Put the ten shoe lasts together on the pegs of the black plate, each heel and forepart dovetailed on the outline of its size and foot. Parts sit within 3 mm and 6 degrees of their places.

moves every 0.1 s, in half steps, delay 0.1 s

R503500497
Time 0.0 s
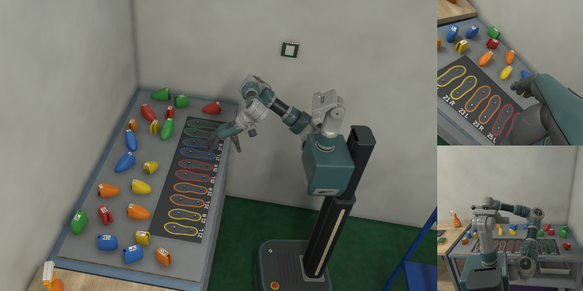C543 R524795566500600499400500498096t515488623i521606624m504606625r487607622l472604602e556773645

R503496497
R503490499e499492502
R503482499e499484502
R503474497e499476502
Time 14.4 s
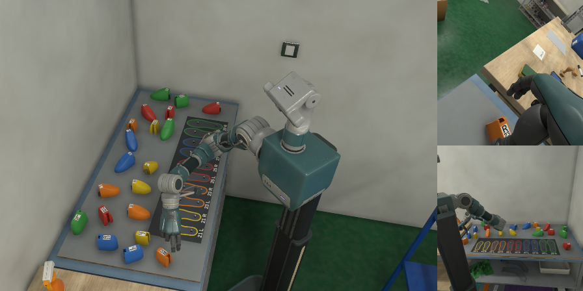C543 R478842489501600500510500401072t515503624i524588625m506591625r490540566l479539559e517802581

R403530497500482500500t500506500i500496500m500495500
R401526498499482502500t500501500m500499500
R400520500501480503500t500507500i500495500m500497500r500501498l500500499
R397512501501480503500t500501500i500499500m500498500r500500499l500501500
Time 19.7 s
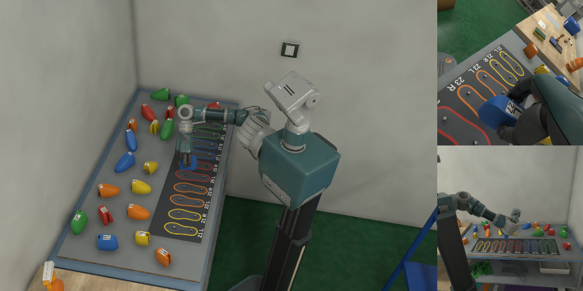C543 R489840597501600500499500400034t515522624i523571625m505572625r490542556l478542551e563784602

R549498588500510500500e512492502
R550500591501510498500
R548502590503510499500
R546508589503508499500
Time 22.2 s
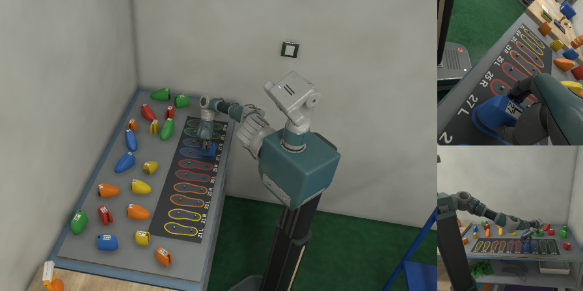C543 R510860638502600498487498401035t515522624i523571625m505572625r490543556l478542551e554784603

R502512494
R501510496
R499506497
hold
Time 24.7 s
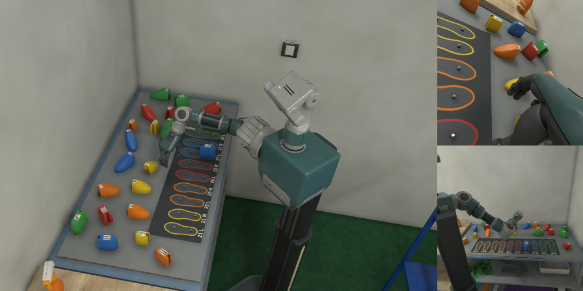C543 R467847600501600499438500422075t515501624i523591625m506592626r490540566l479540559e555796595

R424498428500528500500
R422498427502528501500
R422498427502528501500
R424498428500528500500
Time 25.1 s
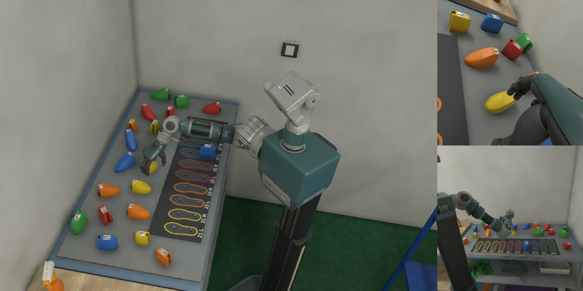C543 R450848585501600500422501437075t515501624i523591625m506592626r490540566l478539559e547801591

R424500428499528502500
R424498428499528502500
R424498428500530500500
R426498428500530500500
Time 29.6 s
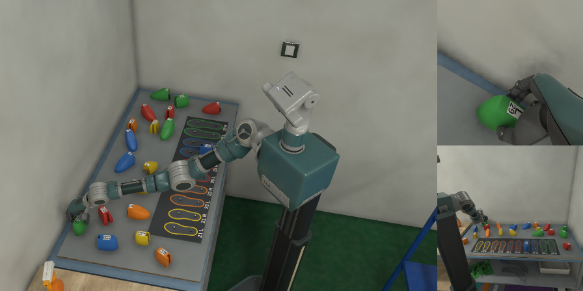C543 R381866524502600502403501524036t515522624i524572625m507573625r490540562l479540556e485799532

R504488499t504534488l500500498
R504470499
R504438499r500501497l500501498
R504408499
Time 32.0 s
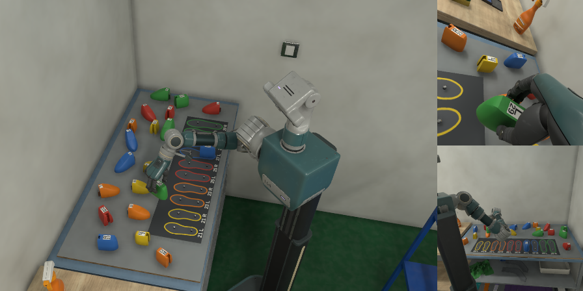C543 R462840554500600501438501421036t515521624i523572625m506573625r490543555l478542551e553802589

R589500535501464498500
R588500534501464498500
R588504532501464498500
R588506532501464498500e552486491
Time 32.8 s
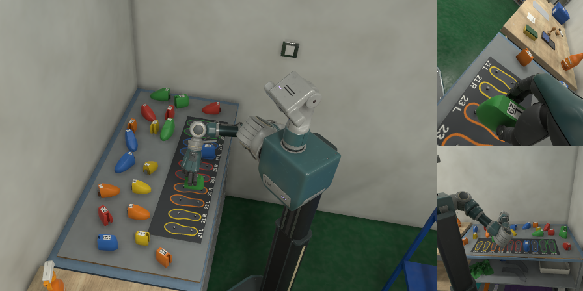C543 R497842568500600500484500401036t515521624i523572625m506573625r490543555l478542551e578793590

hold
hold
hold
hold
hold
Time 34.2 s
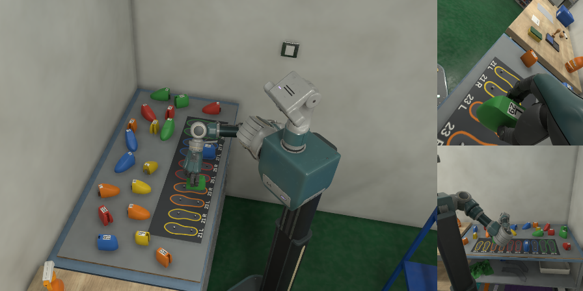C543 R498844569501600501485501401036t514521624i523571625m506573625r490543555l478542551e578792591

B477478499
R503498503 B470472499
B465467499
B461463498
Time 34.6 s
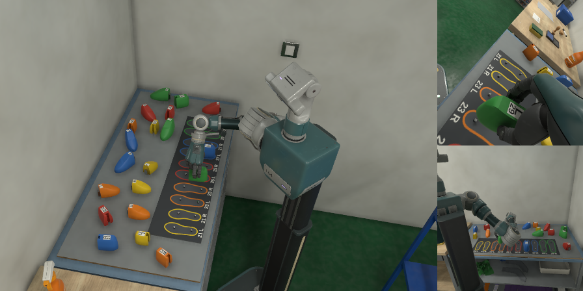C543 R501844584501600501485501401036t514521624i523571625m506573625r490543555l478542551e580792604

B457459498
B454456499
B452455499
B450454498
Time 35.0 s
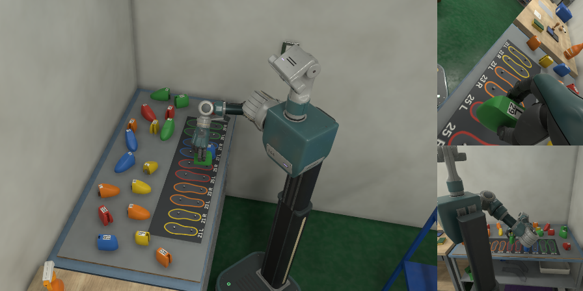C543 R506844611501600501485501401036t514521624i523571625m506573625r490543555l478542551e585792629

B450453498
B451453498
B453455499
B455458499
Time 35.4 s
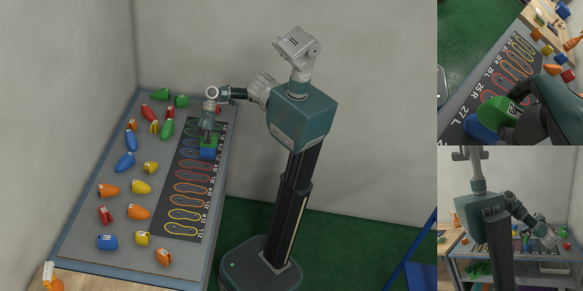C543 R512844641501600501484501401036t515521624i523571625m506573625r490543555l478542551e591792658

B458461499
B463465498
B468469498
B474475499
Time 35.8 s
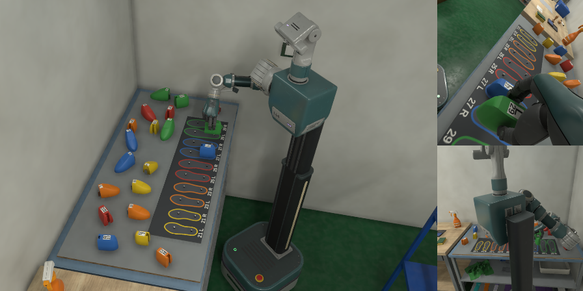C543 R517844665501600500484501401036t515521624i523571625m506573625r490543555l478542551e597792683

B480481500
B487487500
B493493500
hold
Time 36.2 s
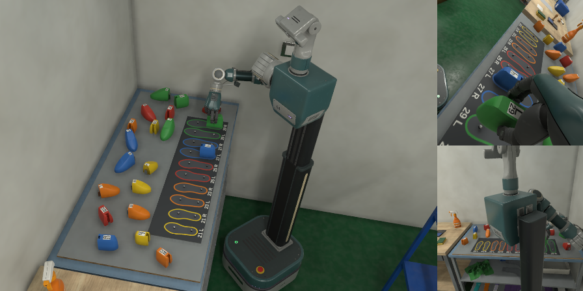C543 R519844676501600500484501401036t515521624i523571625m506573625r490543555l478542551e599792696

hold
hold
hold
hold
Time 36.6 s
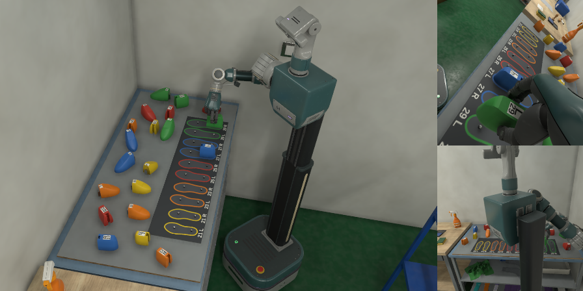C543 R519844676501600501484501401036t515521624i523571625m506573625r490543555l478542551e599792696

hold
hold
hold
R491504501t505534488m499483494
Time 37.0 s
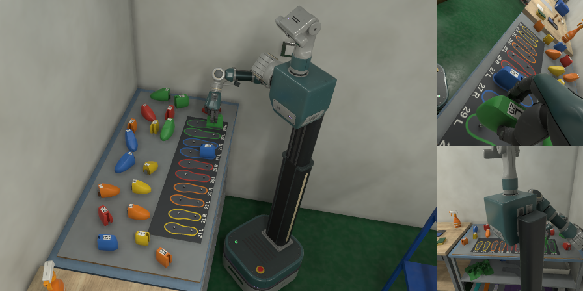C543 R519844676501600501484501401036t515521624i523571625m506573625r490543555l478542551e599792696

R485512507
R488524504
R496534501
R499540496
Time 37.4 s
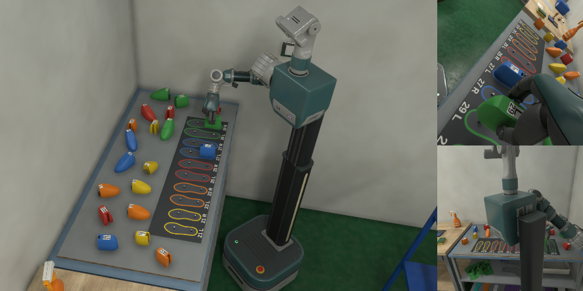C543 R516848678501600500484501401036t516521624i523571625m506572625r490543555l478542551e597793697

R501540496
R501540498
R501540498499500502500
R499530496
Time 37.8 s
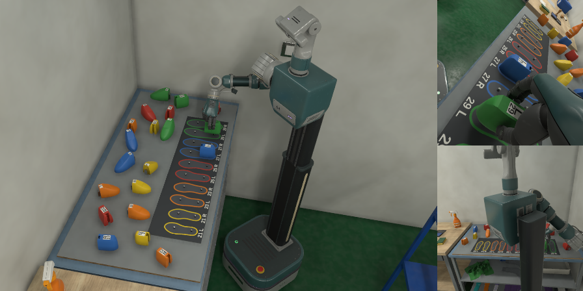C543 R517857678501600500484501401036t516521624i523571625m506572625r490543555l478542551e596796695

R499518497
R499512497t502535488m500484494
R501512498
R501510498
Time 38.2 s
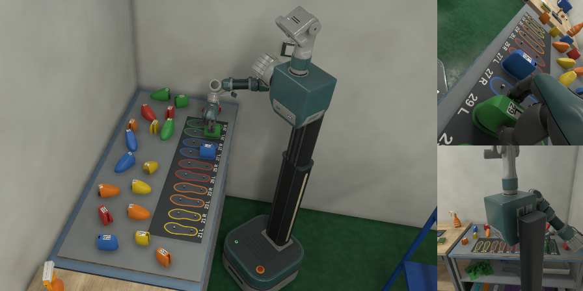C543 R517862678500600500484500401036t516521624i523571625m506573625r490543555l478542551e595798693

R501506498
hold
R499500497
hold
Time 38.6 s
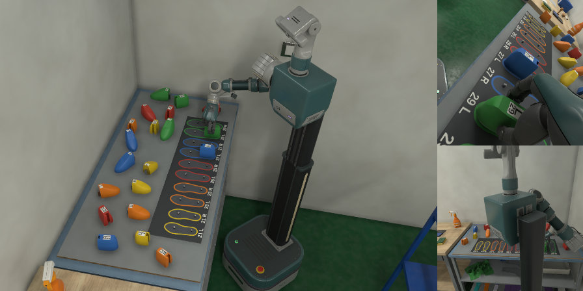C543 R517863678500600500484500401036t515521624i523571625m506573625r490543555l478542551e595798693

hold
Rt501527493i499485497m500488496
R501498498t500509498i500495499m500496499
Rt500499500i500501500m500501500
R501492498m500501500
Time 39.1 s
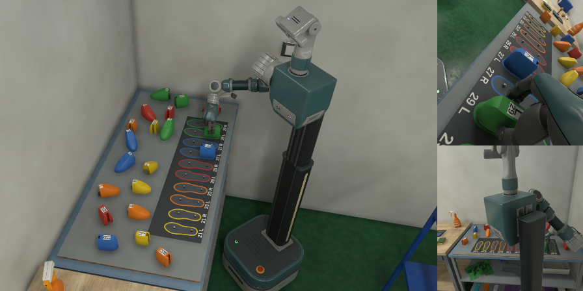C543 R517863678500600500484500401037t515520624i524572626m506573625r490543555l478542551e595798693

R499466497t501499500i499502500m500502500
R494442498500504500500t500498500i500502500m500502500
R469436497500514500500t500494500i500506500m500505500r500499502l500499501
R441442498500526500500t500494500m500505500r500496504l501497503
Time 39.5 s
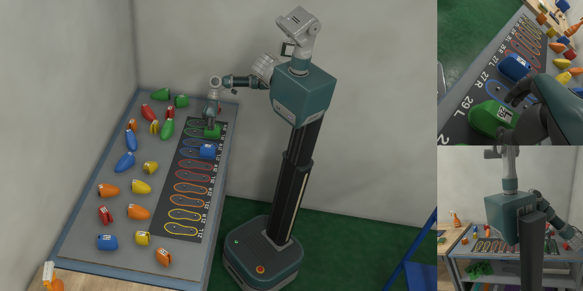C543 R515855678500600500481500402042t515518624i523574626m506576626r490543555l478542551e596796695

R422460499501534498500t500496500i500504500m500503500r500499505l500499504
R415480499500538500500t500499500r500499503l500499503
R415494501500538500500r500500506l500501504
R417498500500538500500l501499504
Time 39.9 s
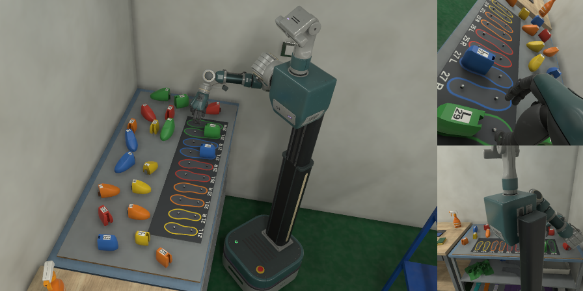C543 R498848678500600500456500410051t515513624i523579626m506580626r490541560l478540555e588799696

R415498499500538500500r500499505l501499504
R415498499502536501500e442524485
R417500500502536501500
R416500501501538503500
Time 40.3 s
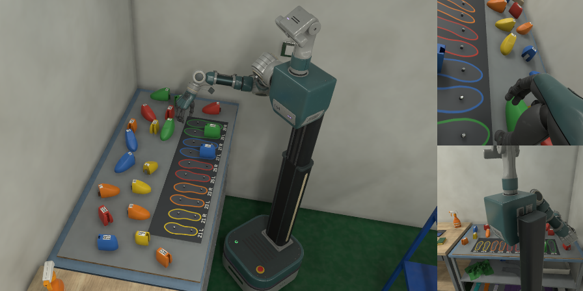C543 R479848679501600501433501426051t515514624i523579626m506580626r490540566l479539559e575803694

R416498501501538503500
R416498501500538500500
R416498501500538500500
R417498500502536501500
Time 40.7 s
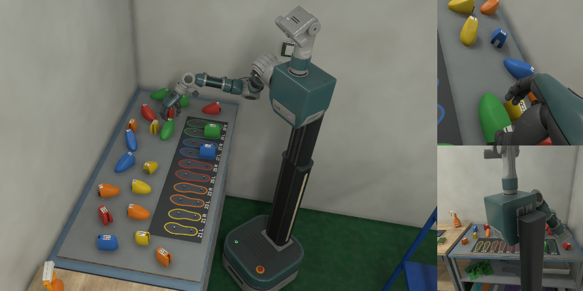C543 R461848680501600501415501448051t515514624i523579626m506580626r490540566l479539559e562807691

R419500500502536501500
R418498502501538503500
R418498502502538501500
R418498502500538500500
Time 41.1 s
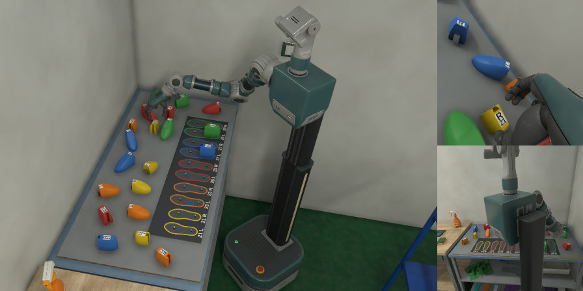C543 R442848681501600501403501474051t515514624i523579626m506580626r490540566l479539559e548808686

R418500502500538500500
R419500500502536501500
R421502501502536501500
R423506502502536501500
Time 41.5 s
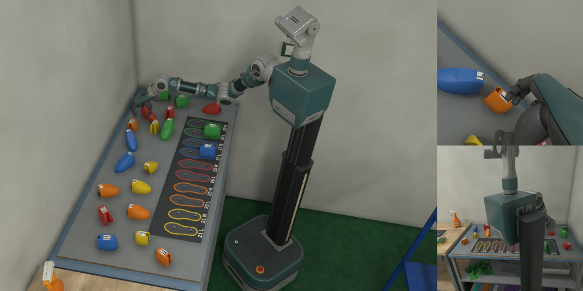C543 R424849682502600501400502502051t515514624i523579626m506580626r490540566l479539559e531807678

R440514501501530503500
R461520501499520502500
R485514501500510500500
R498502499
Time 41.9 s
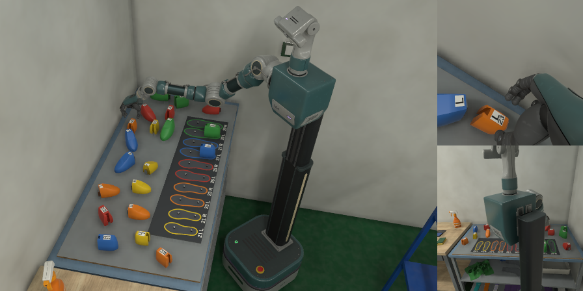C543 R412852682502600501402502521051t515514624i523579626m506580626r490540566l479539559e518803669

hold
hold
hold
hold
R504498499
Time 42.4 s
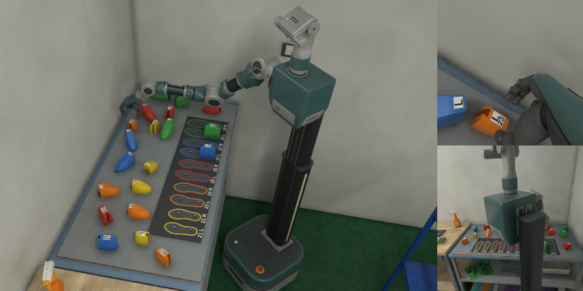C543 R411852682502600501402502522051t515514624i523579626m506580626r490540566l479539559e517802669

R506498500
hold
hold
hold
R503520499500502500500
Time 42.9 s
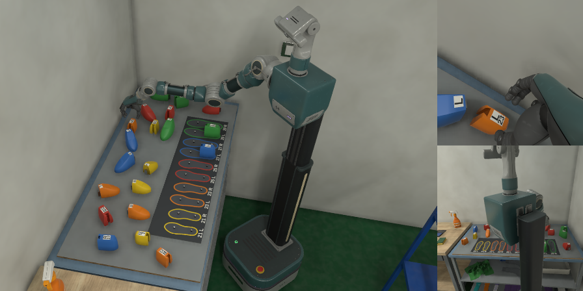C543 R412852682502600501402502522051t515514624i523579626m506580626r490540566l479539559e517803669

R503544499499504502500
R503556497
R504554499t500503500i500497500m500497500
R504542501502500501500t500509500i500492500m500491500
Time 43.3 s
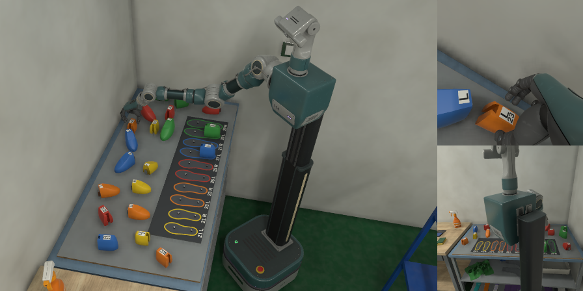C543 R412862682502600501403502523051t515514624i523579626m506579626r490540566l479539559e517803667

R504526499t500512500i500488500m500488500
R504510499t500511500i500488500m500487500
R504502499t500503501i500494500m500494500
Rt501511497i499495498m500495497r500501499l500500499
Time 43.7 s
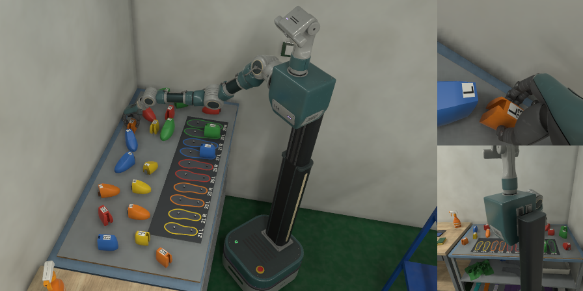C543 R412867682501600501403501523033t515521625i524569626m506569626r490540566l479539559e516803665

Rt503526492i499490496m500490495r500500497l500500498
R504498499t504537487i498485495m499485493l501500497
R504482499t504534488i498484495r500500497
R504460499t503535487i498481494m499483493r500500497l501501497
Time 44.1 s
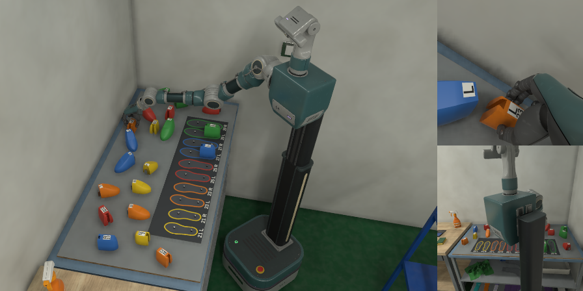C543 R412867682502600501403501523031t515523624i524569625m506569625r491540563l479539557e516803665

R503428499
R508404501499502502500r499500497l500500498
R530408507500512500500r499500497l500500498
R553426513500522500500
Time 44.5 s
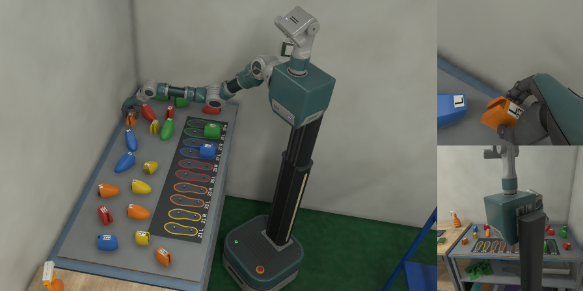C543 R413851683501600501403500525030t515523624i524569625m506569625r490540560l479539554e518803668

R568454518498530499500t504534487r500501497l500501498
R577476522498534499500
R579492522500534500500
R579498522500536500500r500501499l500501499
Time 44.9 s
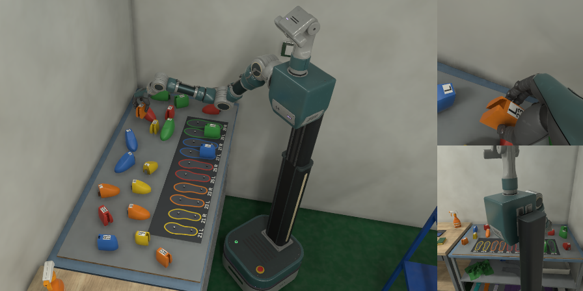C543 R427842687501600501412500547030t515523624i524569625m506569625r490541557l479540552e529809671

R579500522500536500500
R579500522501536498500
R579500522499536497500r500502499
R579500522498536499500
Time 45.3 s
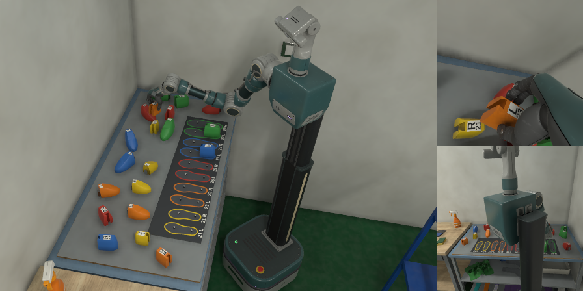C543 R444842692501600501427500568030t515524624i524569625m506569625r490541557l478541551e541815669

R579502522500536500500
R578502524501536498500
R578502524501536498500
R577500522500536500500
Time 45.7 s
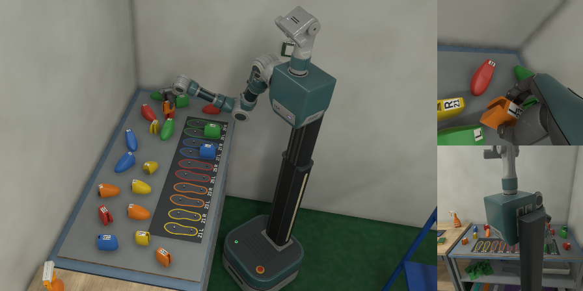C543 R460842697501600501448499585030t515524624i524569625m506569625r490543556l478541551e551820665

R579500522500536500500
R578500524501534498500
R577500524501534498500
R577500524501536498500
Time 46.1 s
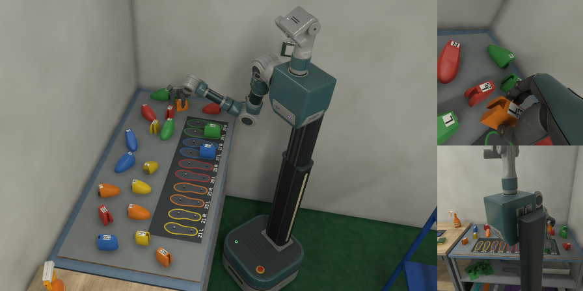C543 R477842702501600501472499596030t515524624i524569625m506569625r490543556l478541551e560822660

R577500522500536500500e531506486
R577502522500536500500e532504488
R578504524501534498500
R575506523501534498500
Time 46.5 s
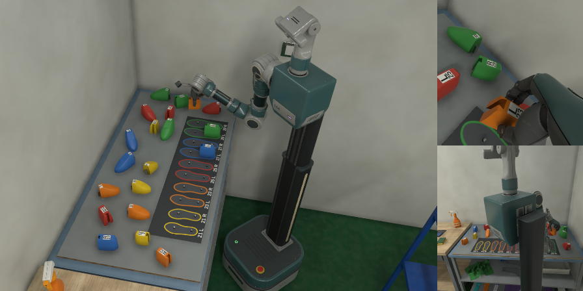C543 R494842707501600501499499600030t515524624i524569625m506569625r490543556l478541551e567824656

R560514518500528500500
R541518511500518500500
R521512506501508498500
hold
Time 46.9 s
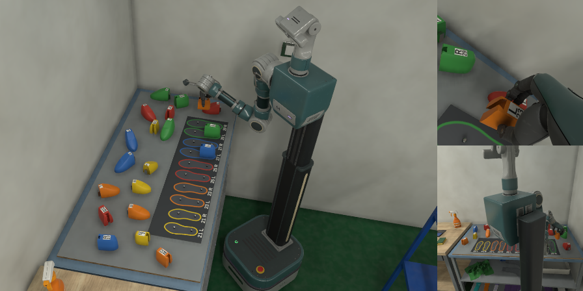C543 R505845710501600501517499599030t515524624i524569625m506569625r490543556l478541551e573824652

R501498498
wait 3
R501498498
R499498497
hold
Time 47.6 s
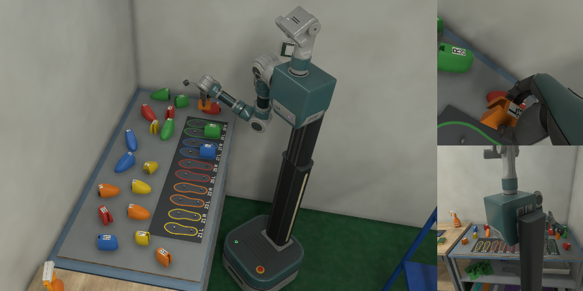C543 R505845710502600502517498598030t515524624i524569625m506569625r490543556l478541551e573824651

hold
hold
B501502500
B504506500
B509511500
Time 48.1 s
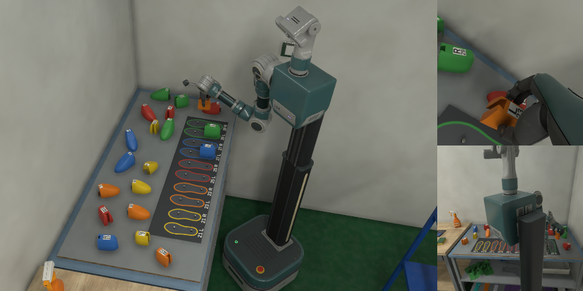C543 R505845710502600502517498598030t515524624i524569625m506569625r490543556l478541551e573824651

B514517500
B519523500
B523529500
B526534500
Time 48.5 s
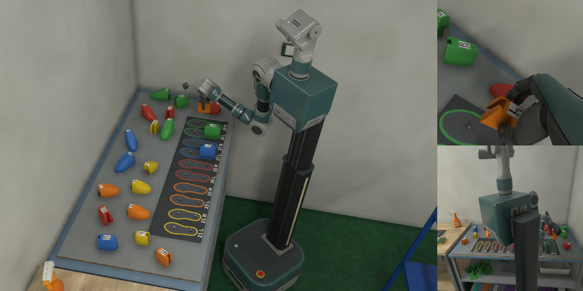C543 R505845702502600501517498598030t515524624i524569625m506569625r490543556l478541551e572824642

B529539500
B533543500
B536546500
B538549500
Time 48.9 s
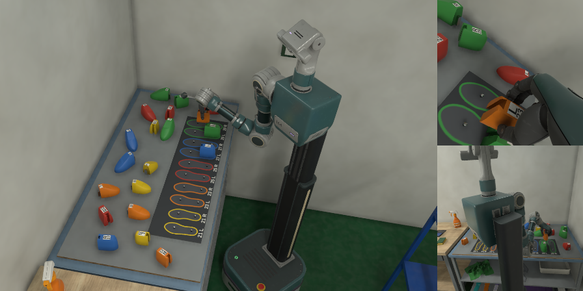C543 R504845681502600501517498598030t515524624i524569625m506569625r490543556l478541551e572824621

B540552500
B542554500
B543555500
B544556499
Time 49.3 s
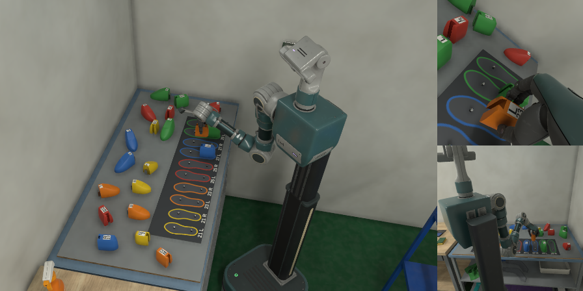C543 R503845652502600502517498598030t515524624i524569625m506569625r490543556l478541551e570824593

B544556499
B543555500
B542554501
B541553500
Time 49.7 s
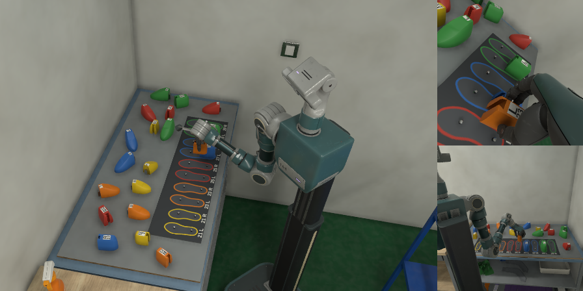C543 R502845621502600502517498598030t515524624i524569625m506569625r490543556l478541551e569824562

B540551500
B537547500
B534544500
B531540499
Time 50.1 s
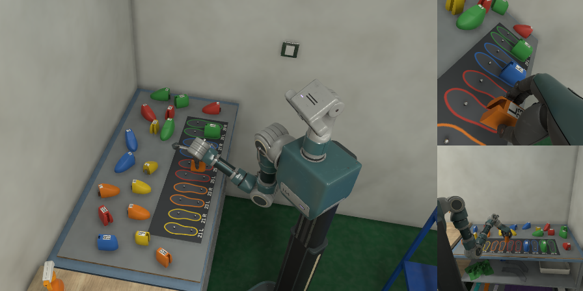C543 R500845592502600502517498598030t515524624i524569625m506569625r490543556l478541551e568824534

B528535499
B524530500
B519525500
Rt505535487i497480494m500483494 B515520500
